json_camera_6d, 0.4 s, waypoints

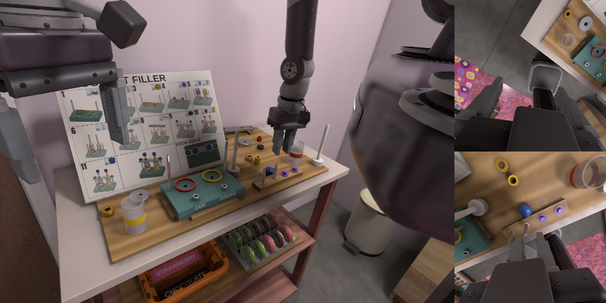R 157 -7 677, -6 87 49, 95 -10 30, 23. L -170 -4 268, -7 87 49, 52 -39 76, 94. Base. Camera 438, 7 -87 -49
{"right": {"position": [0.157, -0.007, 0.677], "rotation": [-0.309, -0.486, 0.818, 0.949, -0.105, 0.296], "gripper": 0.023}, "left": {"position": [-0.170, -0.004, 0.268], "rotation": [-0.854, -0.303, 0.424, 0.516, -0.387, 0.764], "gripper": 0.094}, "base": [0.000, 0.000, 0.000]}

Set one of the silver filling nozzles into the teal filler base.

{"right": {"position": [0.150, 0.006, 0.673], "rotation": [-0.276, -0.487, 0.829, 0.959, -0.081, 0.271], "gripper": 0.023}, "left": {"position": [-0.170, -0.004, 0.268], "rotation": [-0.854, -0.302, 0.424, 0.516, -0.387, 0.764], "gripper": 0.094}, "base": [0.000, 0.000, 0.000]}
